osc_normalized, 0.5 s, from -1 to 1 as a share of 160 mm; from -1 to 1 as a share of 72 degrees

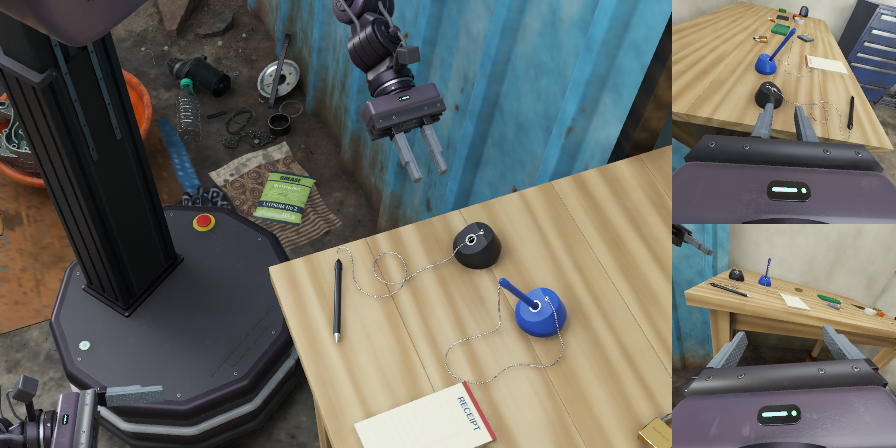R 444 -396 39, 74 67 -7, 65 -68 34, 110. L 525 124 83, 78 -51 -37, -52 -85 7, 30. Camera 1032 -713 1223, -39 47 -79, 81 58 -5

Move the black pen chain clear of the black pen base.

[0.001, -0.002, -0.002, 0.000, 0.000, 0.000, -1.00, 0.184, -0.240, -0.030, 0.099, 0.165, 0.394, 0.46]
